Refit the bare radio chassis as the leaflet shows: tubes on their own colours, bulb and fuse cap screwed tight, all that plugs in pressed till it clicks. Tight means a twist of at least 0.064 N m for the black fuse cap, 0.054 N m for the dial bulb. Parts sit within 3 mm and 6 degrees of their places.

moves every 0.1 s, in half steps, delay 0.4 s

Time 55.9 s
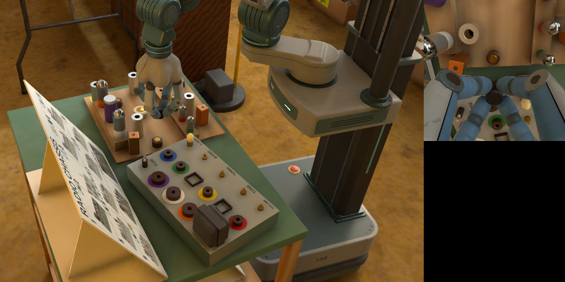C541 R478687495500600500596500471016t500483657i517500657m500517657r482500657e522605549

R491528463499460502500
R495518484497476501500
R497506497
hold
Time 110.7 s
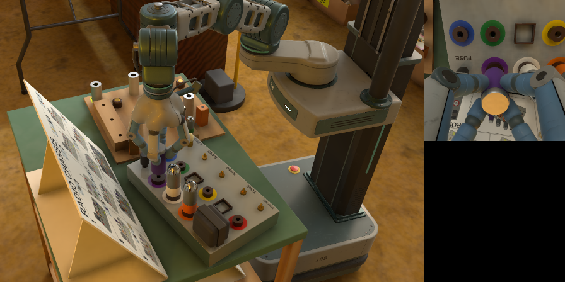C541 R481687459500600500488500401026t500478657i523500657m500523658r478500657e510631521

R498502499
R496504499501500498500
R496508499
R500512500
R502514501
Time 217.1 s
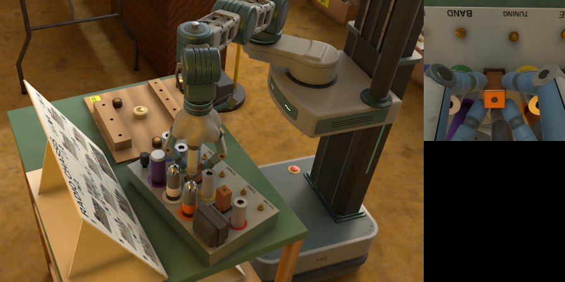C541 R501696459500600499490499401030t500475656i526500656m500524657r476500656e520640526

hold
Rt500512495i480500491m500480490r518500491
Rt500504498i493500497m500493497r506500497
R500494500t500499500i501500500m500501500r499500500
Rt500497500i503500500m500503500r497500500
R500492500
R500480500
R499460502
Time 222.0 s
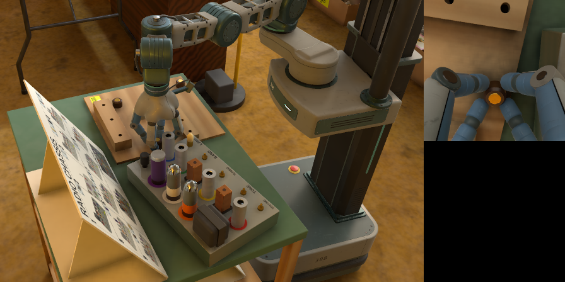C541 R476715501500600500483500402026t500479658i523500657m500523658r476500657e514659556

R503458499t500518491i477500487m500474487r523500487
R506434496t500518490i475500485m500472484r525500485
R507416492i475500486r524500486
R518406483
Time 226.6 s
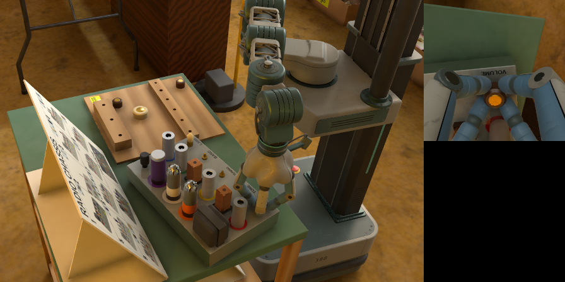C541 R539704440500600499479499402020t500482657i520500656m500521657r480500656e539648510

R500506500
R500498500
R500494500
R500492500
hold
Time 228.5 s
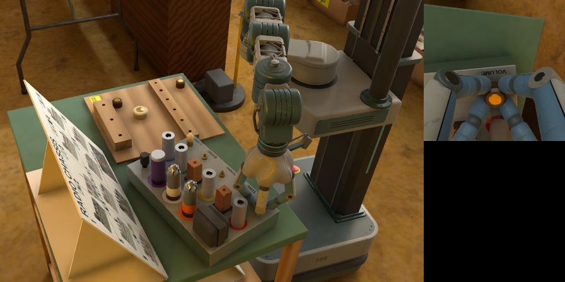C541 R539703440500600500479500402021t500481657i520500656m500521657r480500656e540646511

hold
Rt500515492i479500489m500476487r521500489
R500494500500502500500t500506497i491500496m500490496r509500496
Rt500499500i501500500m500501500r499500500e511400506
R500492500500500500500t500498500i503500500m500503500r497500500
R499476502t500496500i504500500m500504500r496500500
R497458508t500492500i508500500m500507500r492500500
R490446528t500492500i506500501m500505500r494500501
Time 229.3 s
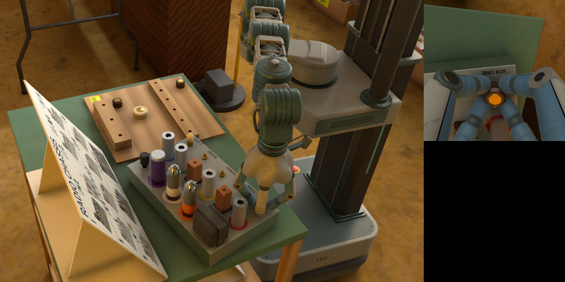C541 R539703440500600500478500402023t500480657i521500657m500522658r479500657e540645511

R479446554500502500500t500495500
R469458580r499500500e502366581
R463476595
R458488612501502503500e496348598
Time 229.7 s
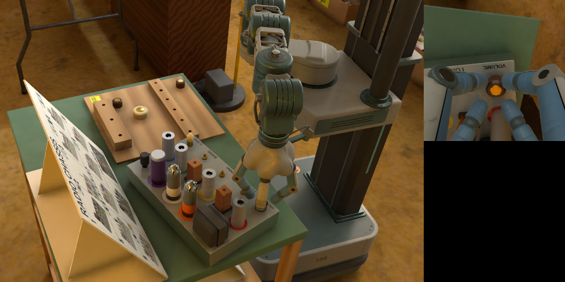C541 R538697440500600500479500402035t500473657i527500657m500528658r473500657e540641512

R456494616e489376587
R461500609502502501500
R461500609
R461498609504504499500
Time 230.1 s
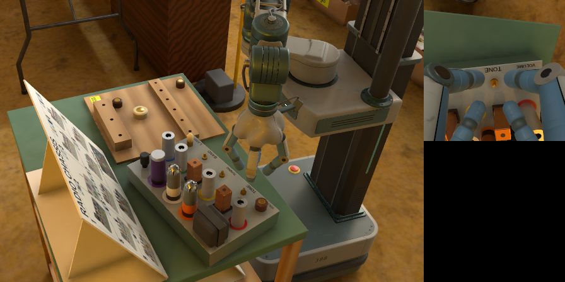C541 R532690457500600499477499403040t500470657i529500657m500529658r471500657e540621526

R461500603
R461502603503504499500
R460500605
R461500603502502501500
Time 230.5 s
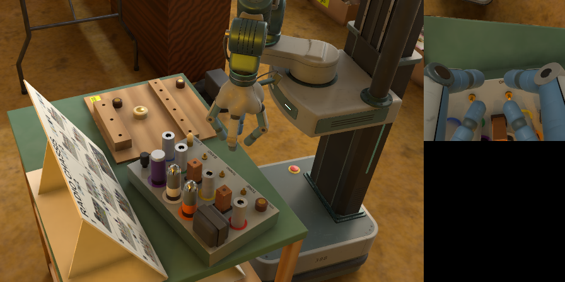C541 R523689480500600498476498403040t500470657i529500657m500529658r471500657e539603545

R462500601502502501500
R461500603502504501500
R461500603
R462500601
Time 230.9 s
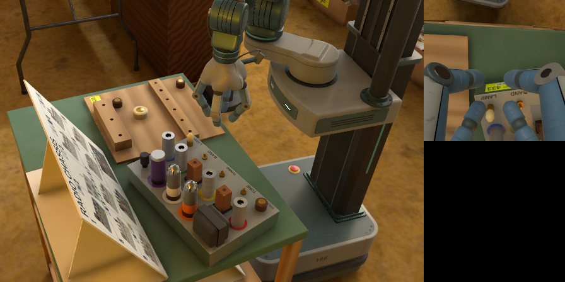C541 R515689501500600499474499404040t500470657i529500657m500529658r471500657e540598562

R461500603503504499500
R461500603
R461500603
R461502603500502500500
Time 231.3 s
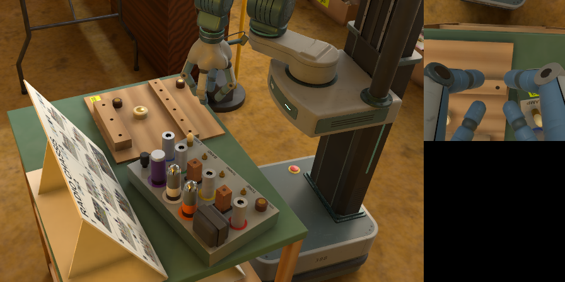C541 R507689523500600499472499404040t500470657i529500657m500529658r471500657e543596577

R462508601
R461522597502502501500
R465538590502502501500e494512519
R474558571
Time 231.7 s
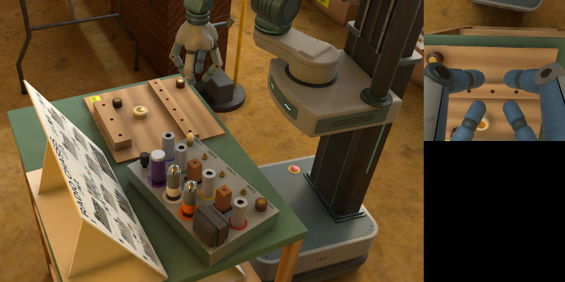C541 R498689545501600500470500405040t500470657i529500657m500529658r471500657e547594588

R481568551501502503500
R489564526501502503500
R496550511
R499528504
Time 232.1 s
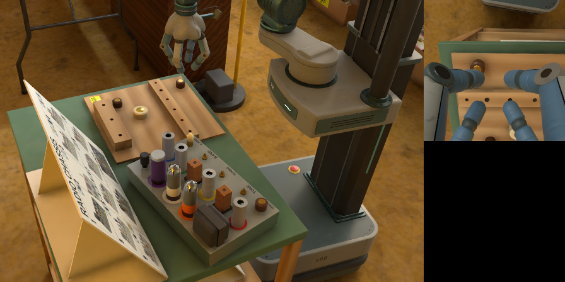C541 R491695565501600500469500405040t500470657i529500657m500529658r471500657e547595594

hold
R501500498
hold
hold
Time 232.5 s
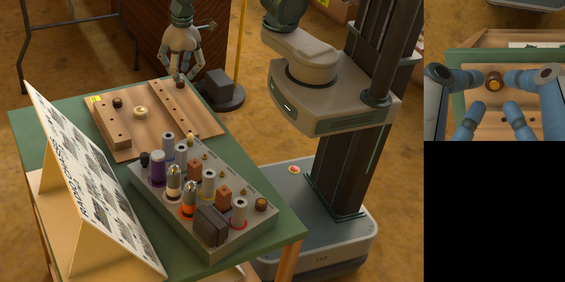C541 R489707570500600500468500405040t500470657i529500657m500529658r471500657e541598593

hold
R500512500
R500524500
R498528499
R501522498
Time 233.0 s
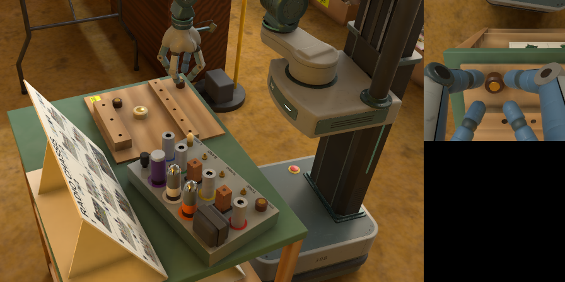C541 R489708570500600500468500405040t500470657i529500657m500529658r471500657e541598593

R501518498
R500514500
hold
R500502500
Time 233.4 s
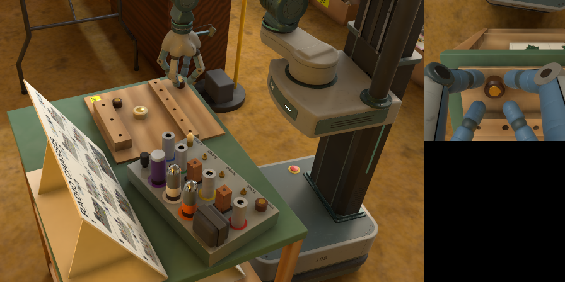C541 R489712570500600500468500405040t500470657i529500657m500529658r471500657e538599592

hold
hold
Rt500505500i495500500m500495500r504500500
hold
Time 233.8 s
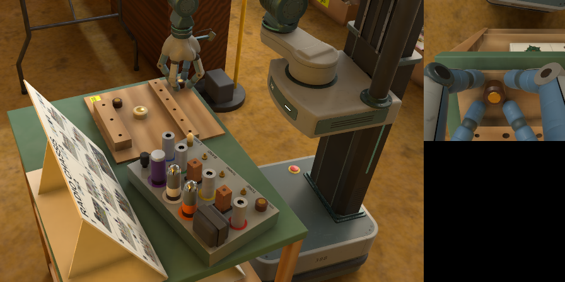C541 R489715570500600500468500405040t500470657i529500657m500529658r471500657e537600591

Rt500505500i495500500m500495500r504500500
Rt500505500i495500500m500495500r504500500
Rt500505500i495500500m500495500r504500500
Rt500505500i495500500m500495500r504500500
Rt500500499i499500500m500499500r504500500
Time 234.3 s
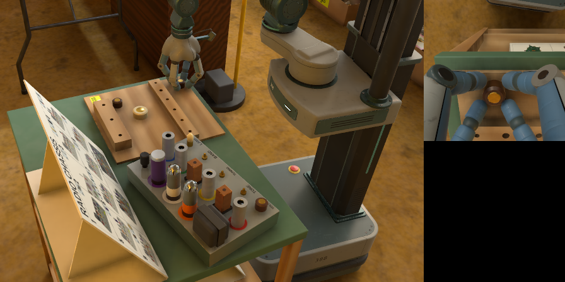C541 R489715570500600500468500405033t500474657i526500658m500526658r473500657e537600591

R500496500t500504498i495500497m500494497r504500498
R501478496t500511495i484500492m500484492r514500493
R503456491t500516492i476500487m500475486r522500488
R508436475t500513494i480500490m500480490r518500491
R515426456t500513494i480500490m500479489r518500491
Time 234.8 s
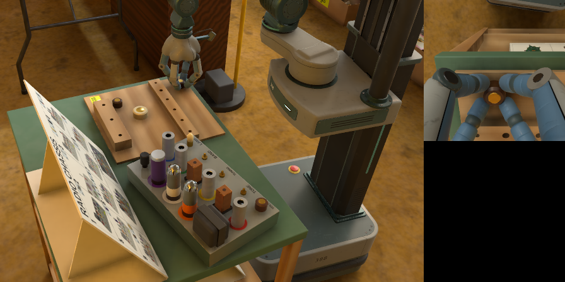C541 R489715570500600500468500405025t500478658i522500658m500522658r478500658e537600591

R523428432t500515493i478500488m500477487r521500489
R530438413501498498500t500516492i475500486m500474485r523500487
R533454401t500517491i474500485m500473484r525500486
R535466398
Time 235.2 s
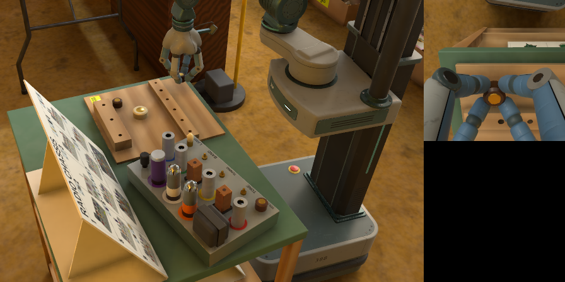C541 R489706567500600500468500405021t500480657i520500657m500520657r479500657e542598592

R536474394498498499500r524500486
R537480392
R537486392
R537492392501498498500
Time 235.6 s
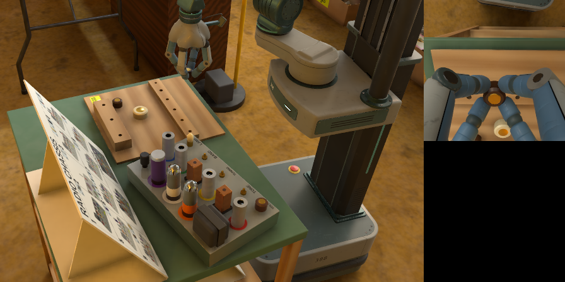C541 R495693551500600500469500405021t500480657i520500657m500520657r480500657e546595590

R537496392
R537496392498498499500
R538498393
R538500393498498499500
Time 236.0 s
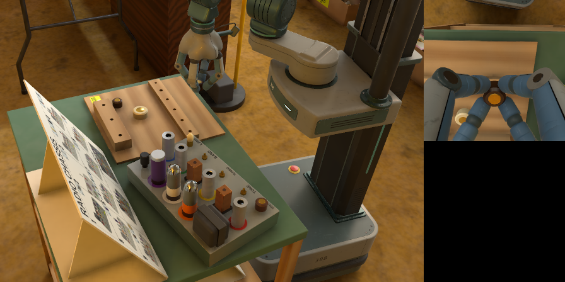C541 R503689528500600500470500405021t500480657i520500657m500520657r480500656e544595581

R537502392
R537504392500498500500t500514493i477500487m500477487r521500488
R537506392t500516492i475500486m500474485r523500487e494534418
R537508392497498501500t500514494i478500488m500477488r521500489e497540416
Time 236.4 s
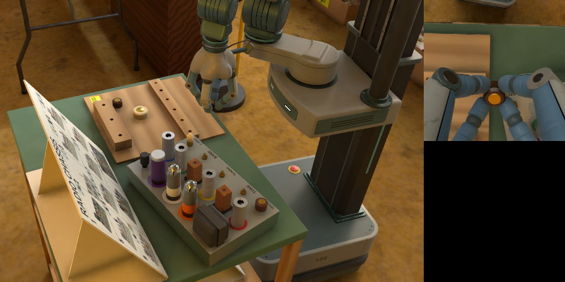C541 R511688505500600500471500404021t500480657i520500657m500520657r480500656e539597566

R538510395t500516492i475500486m500474485r523500487
R538514395i474500485m500473485r524500486
R534522400498498499500t500517491
R530526413
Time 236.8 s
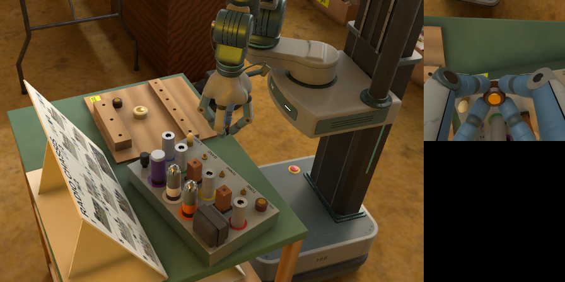C541 R519689482501600501472501404021t500480657i520500657m500520657r480500656e537601548

R521532437
R513532462
R503520484
Rt500514493i477500487m501477487r521500488
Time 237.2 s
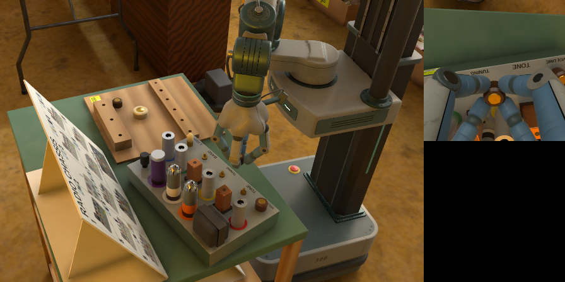C541 R527692460500600500473501404021t500480657i520500657m500520657r480500656e538609529

R500500500t500511495i481500490m501481490r517500491
Rm501481490
Rm501481490
R499502502m501481490
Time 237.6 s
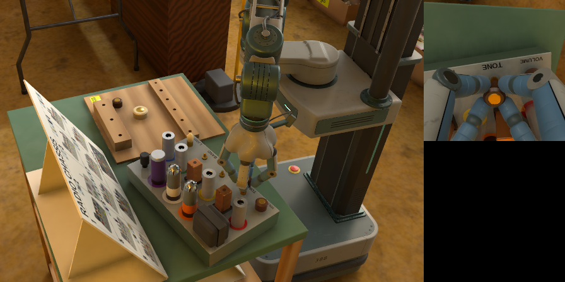C541 R530698451501600500473500404021t500480657i520500657m500520657r480500656e538613520

R499504502501498503500
R499510502
R500514500
R500516500
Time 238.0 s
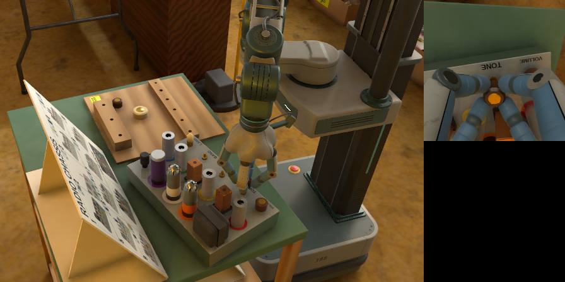C541 R530698451500600499473500404021t500480657i520500657m500520657r480500657e538613520

R500514500
R500514500
R500516500
R500516500
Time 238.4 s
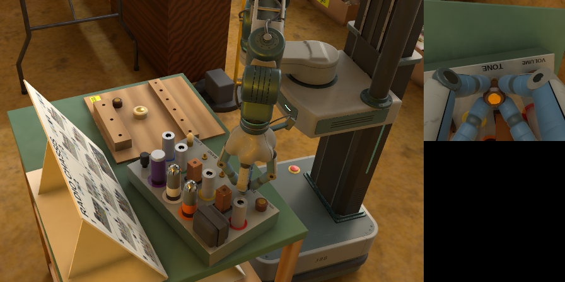C541 R530700451499600500474500403021t500480657i520500657m500520657r480500657e539613519

R500516500
R500518500t500513494m501479489r518500490
R500522500t500514493i478500488m501477488r521500489
R499522502t500516492i475500486m501475486r523500487
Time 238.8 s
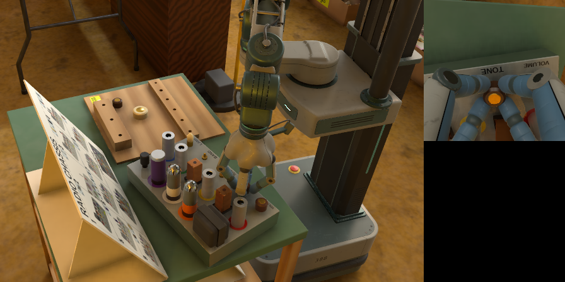C541 R530703451499600500474500403021t500480657i520500657m500520657r480500657e539614519

R499522502t500517491i474500485m500474485r524500486
hold
hold
R499514502
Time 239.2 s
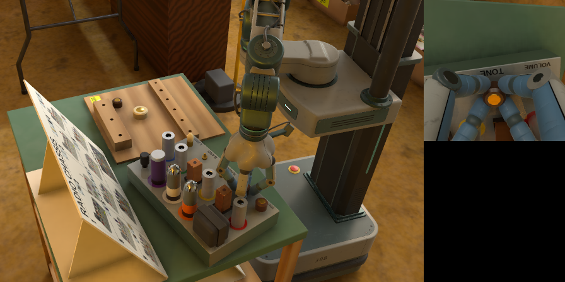C541 R530704451499600499474499403021t500480657i520500657m500520657r480500656e539615518

R499506502
R499498502
R499492502
R500492500
R500492500
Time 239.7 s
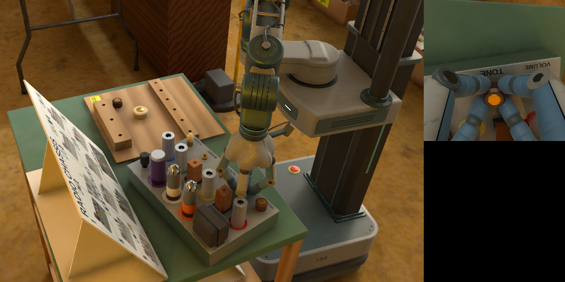C541 R530704451499600499474499403020t500480656i520500657m500520657r480500656e539615519

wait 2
R499492502500502500500t500509496i486500493m500486493r513500494
Rt500501500i500500499m500501500r500500499
Rt500498500i502500500m500502500r498500500
R500490500t500496500i504500500m500504500r496500500
R499478502t500496499
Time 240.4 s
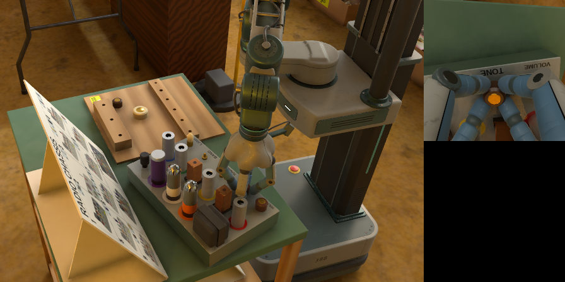C541 R530703451499600500474500403021t500480656i520500657m500520657r480500656e539614518

R496462507500502500500
R483442520500508500500t500498500i503500500m500503500
R467432535500514500500t500498501r498500501
R450442555500518500500
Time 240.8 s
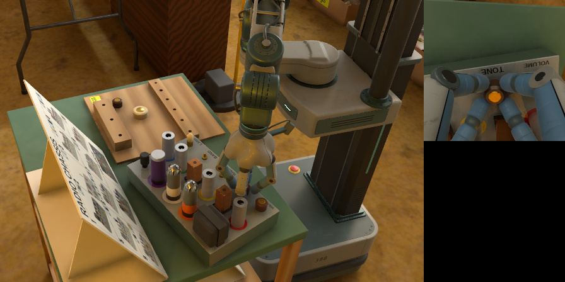C541 R530702451499600500473500404027t500477657i523500657m500523658r477500656e539614519

R436458569500520500500e479484561
R429476577501522498500t500499500r499500500
R427488579501524498500r499500500
R425498578502526501500
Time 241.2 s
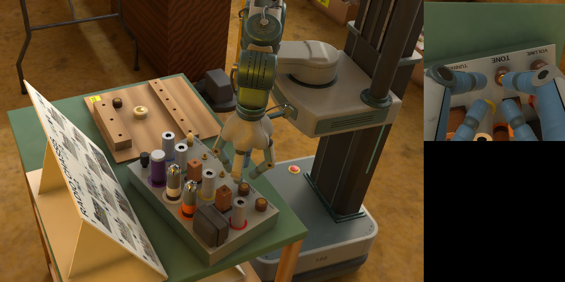C541 R526691455499600500468499405033t500474657i526500657m500526658r475500657e538609524

R425500578502528501500
R424500580500530500500
R424500580500530500500
R426500581500530500500
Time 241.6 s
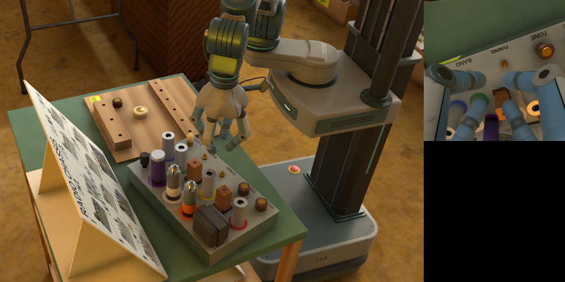C541 R512685470500600499453499412035t500473657i527500657m500527658r473500657e533606538

R427500579502530501500
R425500578502530501500
R425498578500530500500
R424498580500530500500
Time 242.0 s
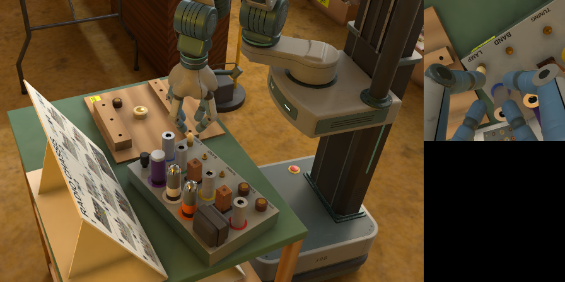C541 R498685485500600499438499422036t500473657i527500657m500527658r473500657e530604549

R426500581500530500500
R427500579500528500500e474512533
R424500580502528501500
R424504580502526501500
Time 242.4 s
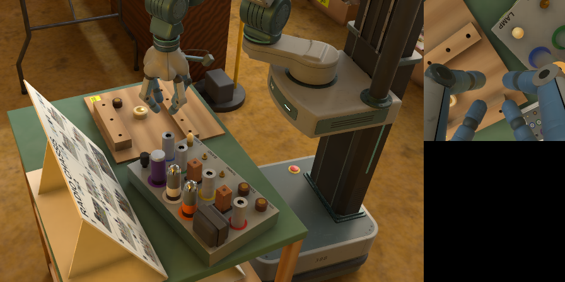C541 R480685503500600500420500440036t500473657i527500657m500527658r473500657e525603558

R428512577500524500500
R431526574499522502500
R435542569499520502500
R449562552501516503500
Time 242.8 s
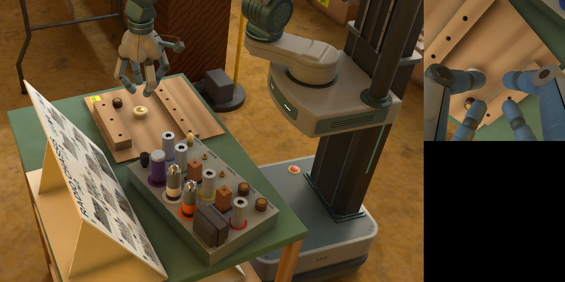C541 R464685521500600500409500458036t500473657i527500657m500527658r473500657e520605564

R466572537502514501500
R483564520
R494550506499504502500
R499528502
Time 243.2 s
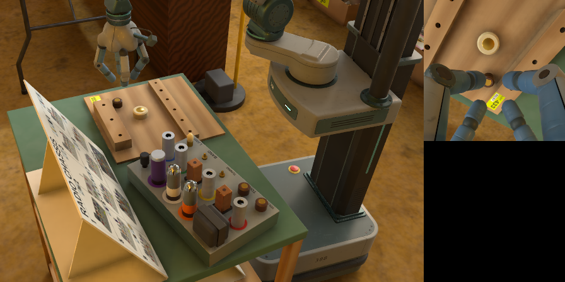C541 R449690536500600500404500473036t500473657i527500657m500527658r473500657e512609569

hold
hold
hold
hold
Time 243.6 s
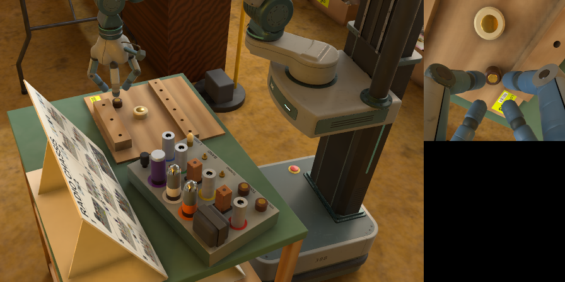C541 R444703541500600500402500480036t500473657i527500657m500527658r473500657e506614569

Rt500485500m500508499
Rt500480502m500511501
Rt500479502m500512502
Rt500479500m500514502
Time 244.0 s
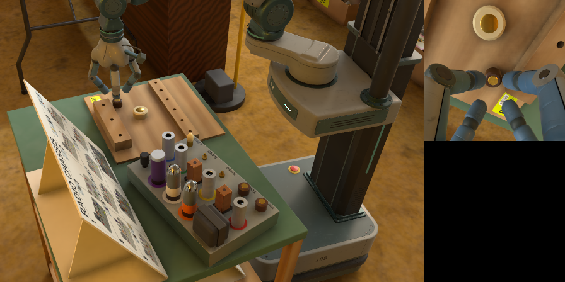C541 R444704541500600500402500480036t500473657i527500657m500527658r473500657e506614569

Rt500483498m500513501
Rm500512500
Rt500495499m500511499
Rm500511499
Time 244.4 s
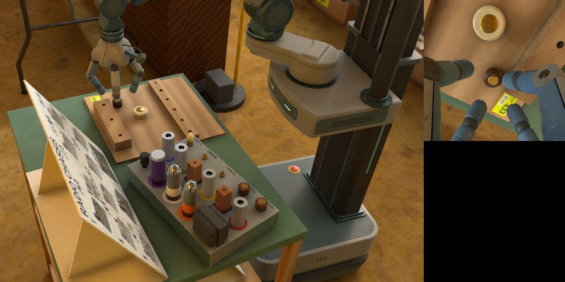C541 R445704541500600500402500480069t500450659i527500657m500538659r473500657e507614569

Rm500511499
Rm500509499
hold
hold
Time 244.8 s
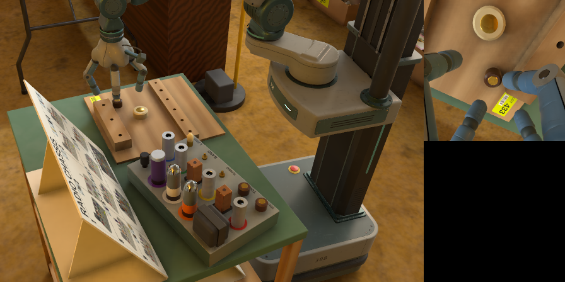C541 R445704541500600500402500480098t500436657i527500657m500553659r473500657e507614569

R500512500e497512503
R502522501
R502528501
R502526501
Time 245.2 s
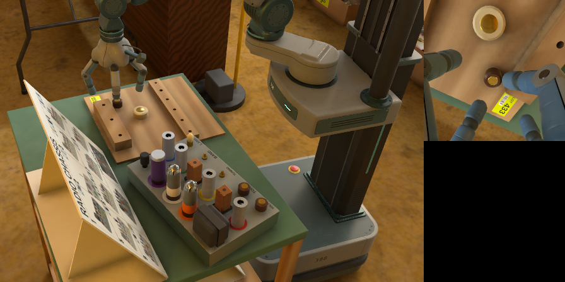C541 R445704541500600500402500480108t500436657i527500657m500563658r473500657e507614569

R502524501
R499520502
R500518500
R500516500
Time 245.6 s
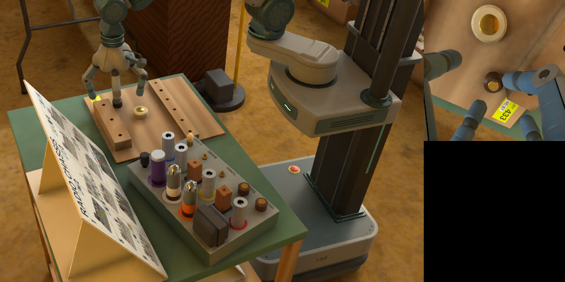C541 R445709541500600500402500480109t500436657i527500657m500563658r473500657e506616569

R500512500
R500510500
hold
hold
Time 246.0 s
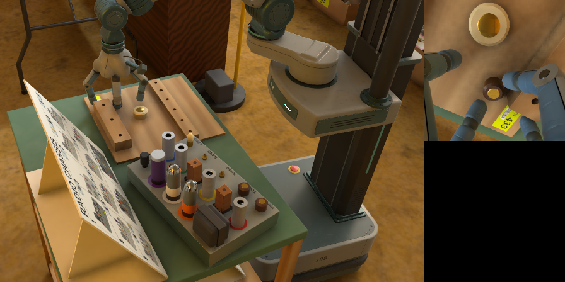C541 R445713541500600500402500480109t500436657i527500657m500563658r473500657e505617569

hold
Ri496500501r504500501
hold
Ri495500500r505500500
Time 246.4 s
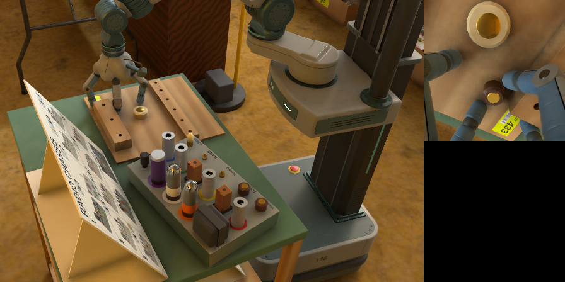C541 R445715541500600500402500480109t500436657i527500657m500563658r473500657e504618569

Ri493500499r507500499
Ri493500498r507500498
Ri493500498r508500498
Ri492500497r508500497
hold
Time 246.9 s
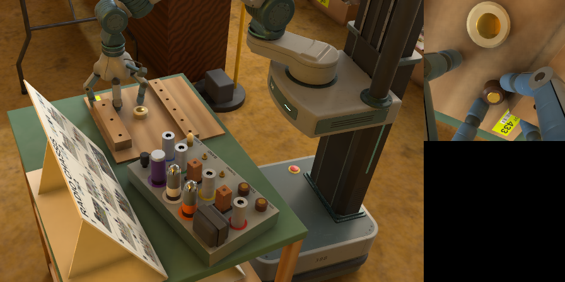C541 R445715541500600500402500480109t500436657i523500658m500563658r477500658e504618569

hold
R500478500501498498500t500506500i498500499m500495500r502500499
R500454500
R503434499500494500500t500505500
R505428497500488500500t500505500i498500499m500495500
R510426491501482498500t500505500m500495500
R514430484501480498500t500505500m500495500
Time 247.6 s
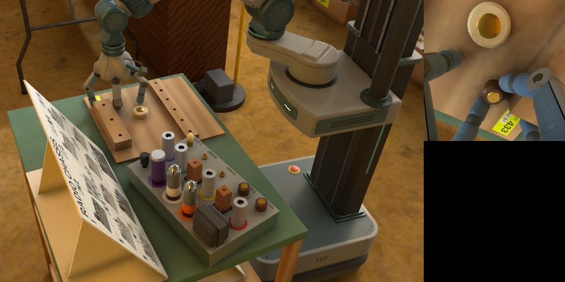C541 R445713542500600500402500479106t500437657i522500658m500563658r478500658e504618569

R524438472500478500500t500505500m500495500
R536446463500476500500t500505500m500495500
R544458456501474498500t500505500m500495500
R548470453501474498500t500505500m500495500
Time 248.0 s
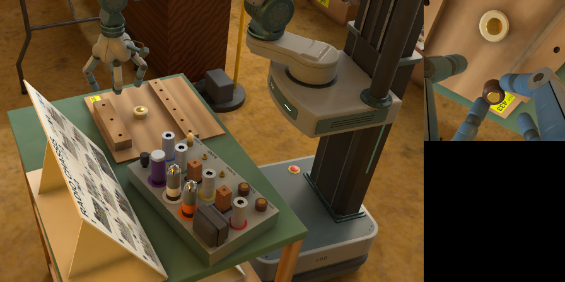C541 R446699541500600500404500472093t500445657i522500658m500557658r478500658e508612570

R551482450500472500500t500505500m500495500
R553490448500470500500t500505500m500494500
R554496447501470498500t500505500m500494500
R552498446501470498500t500505500m500494500e520498486
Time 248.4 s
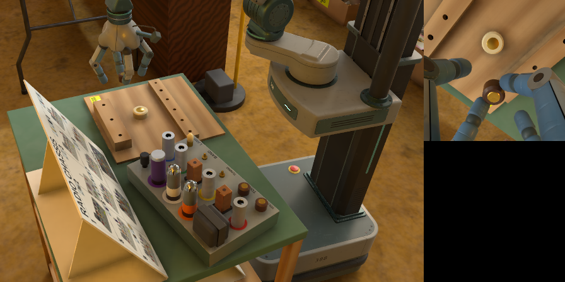C541 R453687534500600500411500455081t500451657i522500658m500551658r478500658e514607568

R552500446500468500500t500505500m500494500
R553500448500468500500t500505500m500494500
R554500447500466500500t500505500m500494500
R552500446500466500500t500505500m500494500
